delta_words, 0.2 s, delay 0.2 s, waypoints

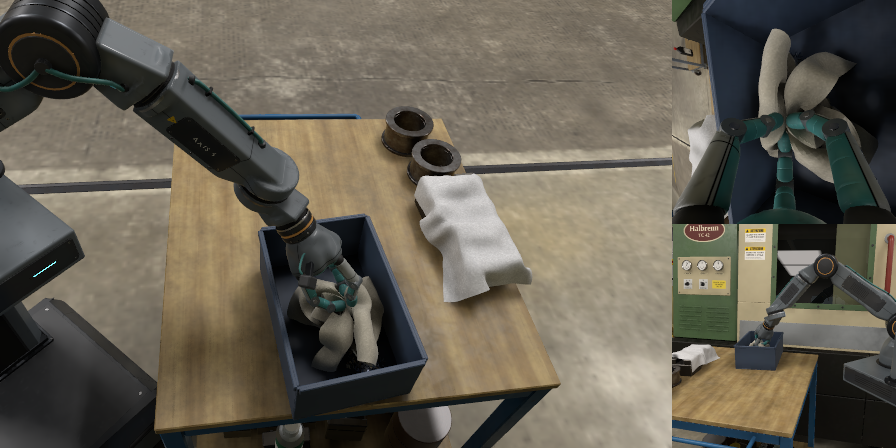R 97 734 472, 56 77 -30, -68 64 36, 7, tips 0 -10 145, 9 7 144, -11 8 141. Camera 1641, 8 75 65, 99 -11 0

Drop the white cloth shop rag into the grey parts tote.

R down 1 tipaway 0 open 13t500522484i475484477m520486485
